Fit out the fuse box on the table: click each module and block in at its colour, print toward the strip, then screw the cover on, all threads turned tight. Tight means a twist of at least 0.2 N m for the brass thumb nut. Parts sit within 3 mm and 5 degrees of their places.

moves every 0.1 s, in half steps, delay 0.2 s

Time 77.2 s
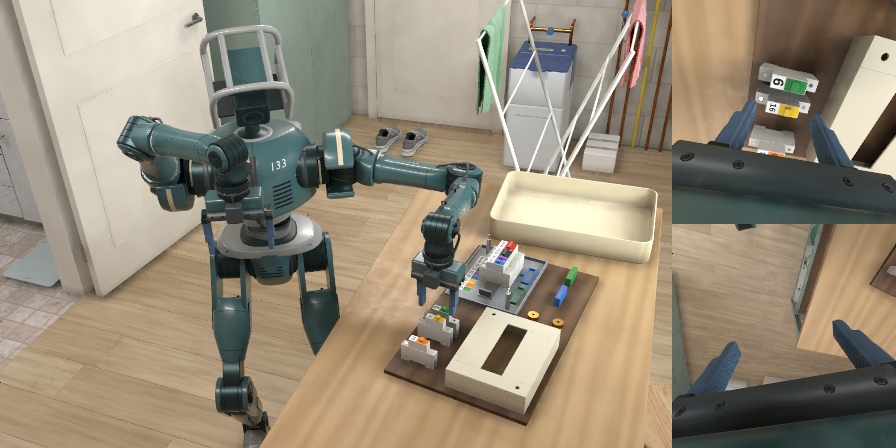C532 R442711563500600501600500507110e387668612 L544768579501600500585500447064e568726649

hold
L500518500
L500538500
L500550500
L500546500498502501469
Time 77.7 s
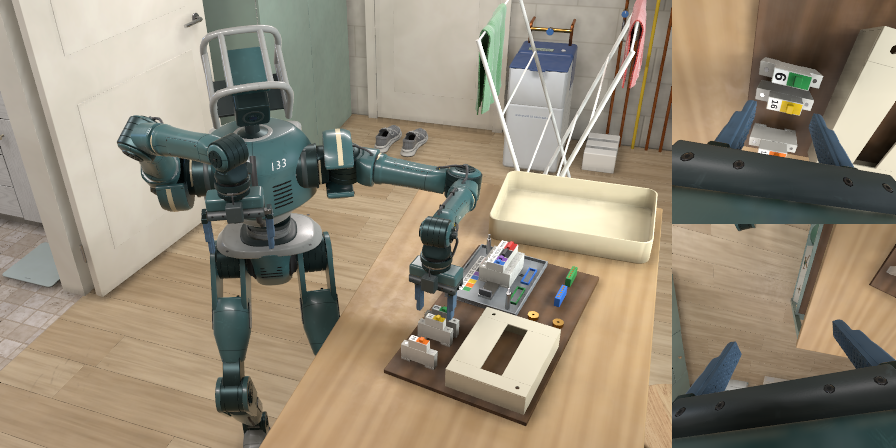C532 R442711563500600501600500507110e387668612 L543770578500600500585499447064e568727649

L500528500
L502510499499500498500
L500500500
L500500500500500500500
L500500500
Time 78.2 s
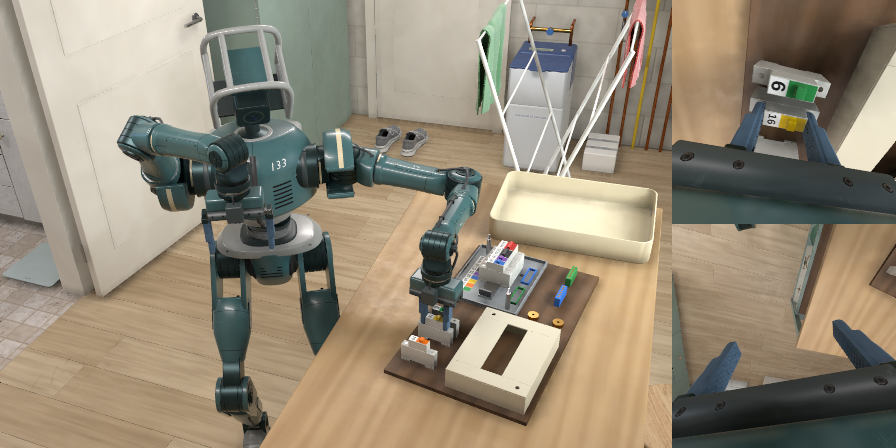C532 R442711563500600501600500507110e387668612 L543778578501600499585499447045e568729650

L500496500
L500482500
L500462500
L500432500
L501410502
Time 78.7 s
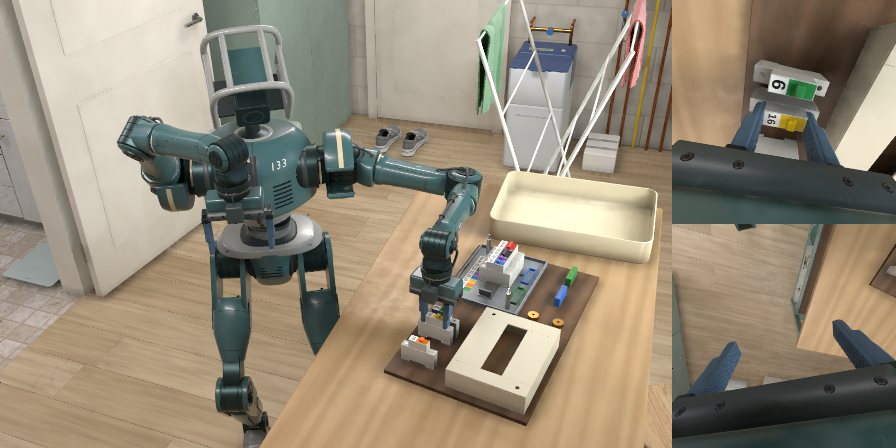C532 R442711563500600501600500507110e387668612 L543776578500600499585499447044e568729650

L513408515
L529428533
L555458561
L573482582
L583496595
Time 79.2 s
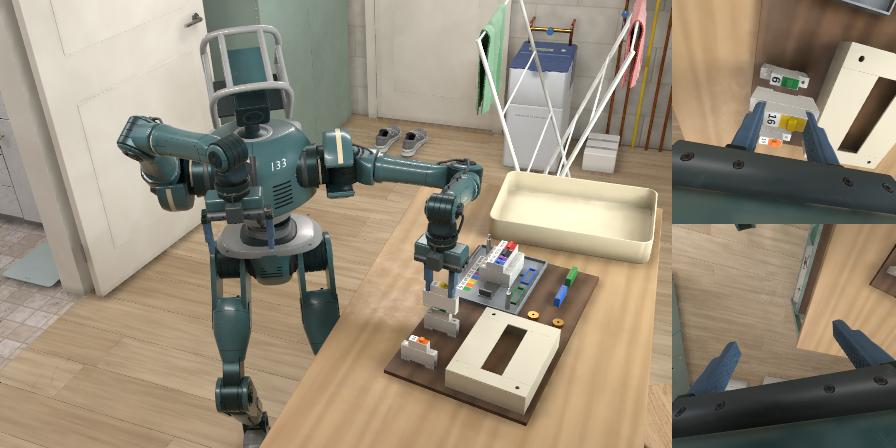C532 R442711563500600501600500507110e387668612 L548756583500600499584499446044e569724651

L584500596
L584500596
L584500596
L579506593e489488594
L573518585
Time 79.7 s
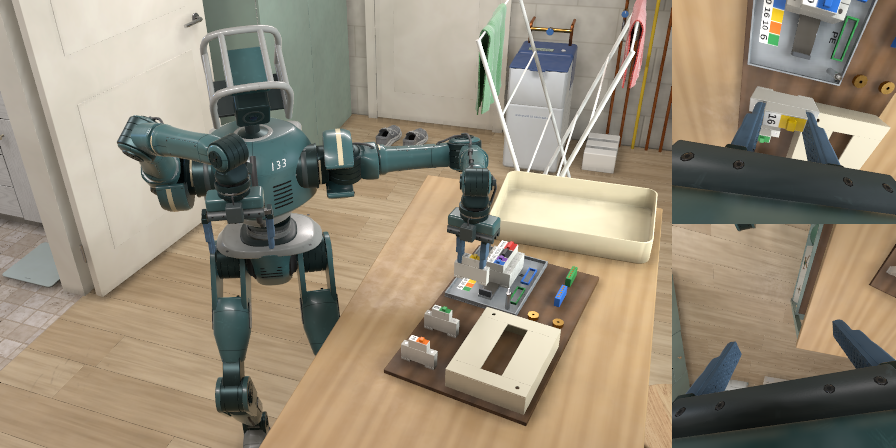C532 R442711563500600501600500507110e387668612 L567756605500600499585499447044e573720678

L552544561
L532568536
L514568517
L506548508
L501524504
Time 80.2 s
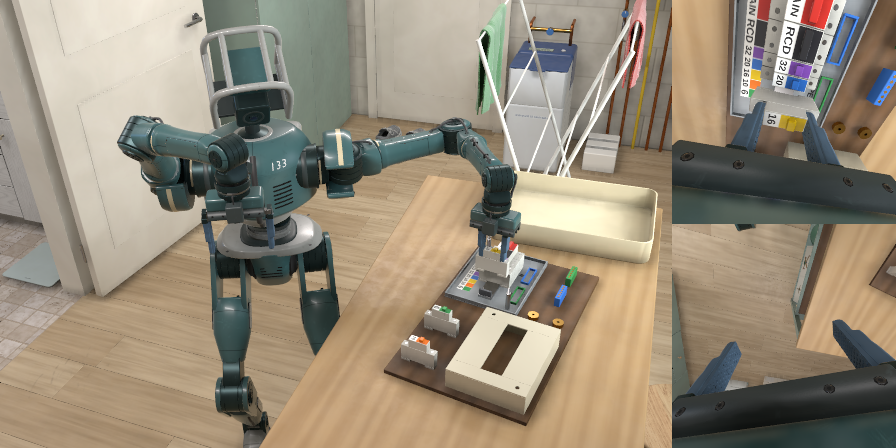C532 R442711563500600501600500507110e387669612 L584766623499600499585500447044e570717697

hold
L499500498
hold
hold
hold
